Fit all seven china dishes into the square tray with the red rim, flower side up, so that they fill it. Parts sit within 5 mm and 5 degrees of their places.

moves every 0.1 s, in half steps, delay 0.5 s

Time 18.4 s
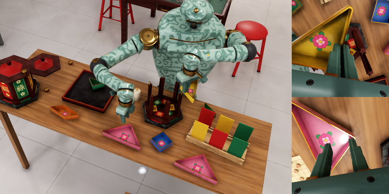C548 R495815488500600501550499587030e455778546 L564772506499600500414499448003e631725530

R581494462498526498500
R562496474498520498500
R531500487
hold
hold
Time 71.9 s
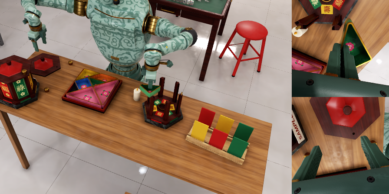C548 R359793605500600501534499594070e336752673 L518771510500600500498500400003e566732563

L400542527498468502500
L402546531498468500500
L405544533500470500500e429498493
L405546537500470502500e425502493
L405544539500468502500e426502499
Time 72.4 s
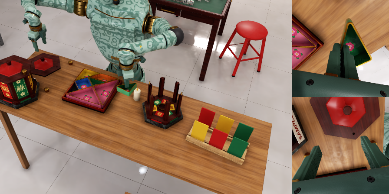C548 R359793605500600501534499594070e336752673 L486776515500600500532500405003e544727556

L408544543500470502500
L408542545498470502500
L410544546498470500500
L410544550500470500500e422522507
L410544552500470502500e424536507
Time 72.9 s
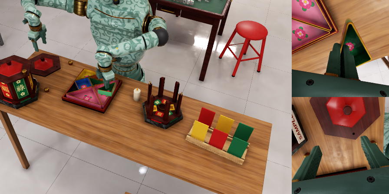C548 R359793605500600501534499594070e336752673 L463788523500600500555500417003e529727554

L413542554498470502500e427538511
L415540556498472502500
L415540560500472502500e424536525
L415540562500472502500e426546527
L419538560498474502500e430558527
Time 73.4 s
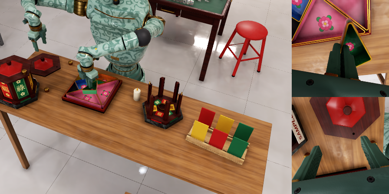C548 R359793605500600501534499594070e336752672 L438799535501600500576500435003e507730556

L434530550498478500500e444552527
L453522538500484500500e460540524
L476510520500492502500e481522512
hold
L502500500
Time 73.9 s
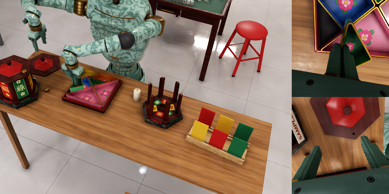C548 R359793605500600501534499594070e336752673 L413812552500600500591500460003e483744563

L502500500500500500500
L500500500
L494512501
L490526499
L494534499
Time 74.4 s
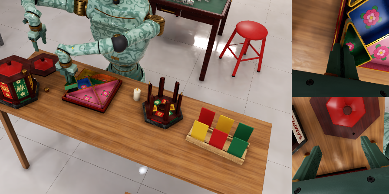C548 R359793605500600501534499594070e336752673 L407815557499600500594501467003e478749566

L502534498
L506530497
L508528499
L504526500500498500500
L502524502
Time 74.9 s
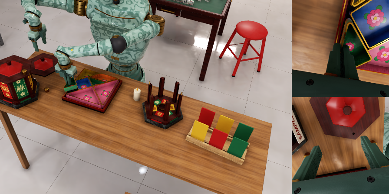C548 R359793605500600501534499594070e336752673 L405820556500600500594500467003e476753567

L500512500
hold
hold
L502500502
hold
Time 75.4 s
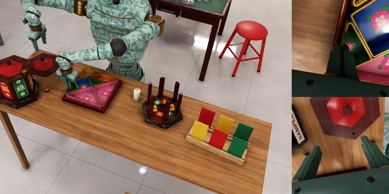C548 R359793605500600501534499594070e336752673 L406828556500600500595500468003e476757566

hold
L500500502500500500515
L500498500
hold
L502496500
L502488502
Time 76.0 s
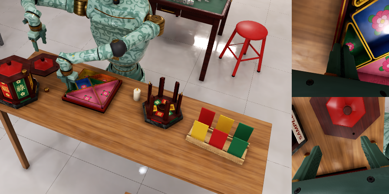C548 R359793605500600501534499594070e336752673 L406828556499600500595500467003e476757566

L504476502
L514458499
L530444495
L562448492
L589462490502500500540e584446454
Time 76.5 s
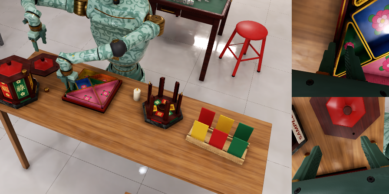C548 R359793605500600501534499594070e336752673 L406828556500600500595500467018e476757566

L603468486502500500540e596452455
L605468486500500498540
L603468488500500498516
L605468488
L605468486502500498500
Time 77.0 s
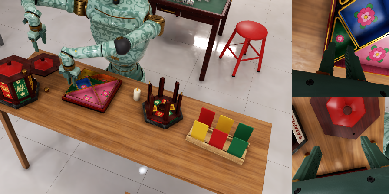C548 R359793605500600501534499594070e336752673 L413818555499600499595500467018e484749561

L605470486
L603470486
L603468488
L605468488
L605470486
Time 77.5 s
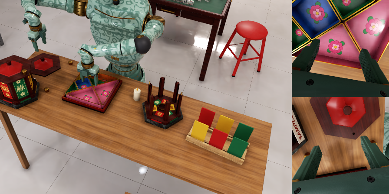C548 R359793605500600501534500594070e336752673 L443809551499600499595501467070e516737551

L605470486
L605468488
L605468488
L601470487
L583476488
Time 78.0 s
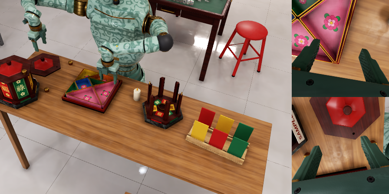C548 R359793605500600501534499594070e336752673 L470800548499600500594501467070e544733554

L560484492
L532492497
L512496499
hold
hold
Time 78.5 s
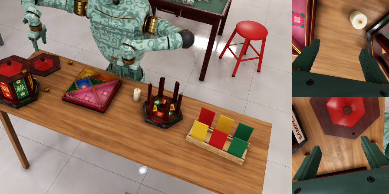C548 R359793605500600501534499594070e336752673 L496793545499600500595501467070e568734563

hold
hold
hold
hold
hold
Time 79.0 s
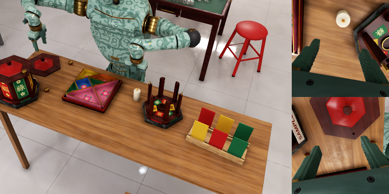C548 R359793605500600501534499594070e336752673 L502791544499600500595501467070e571735565

hold
hold
hold
hold
hold
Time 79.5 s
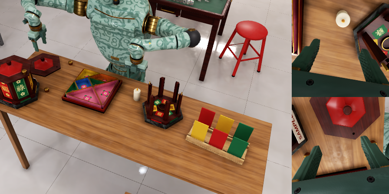C548 R359793605500600501534499594070e336752673 L502791544500600500595500467070e571734565

hold
hold
hold
hold
hold
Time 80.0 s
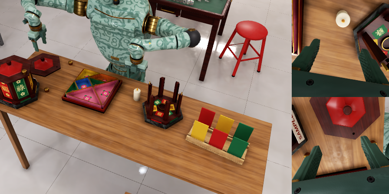C548 R359793605500600501534499594070e336752673 L502791544500600500595500467070e571734565

done
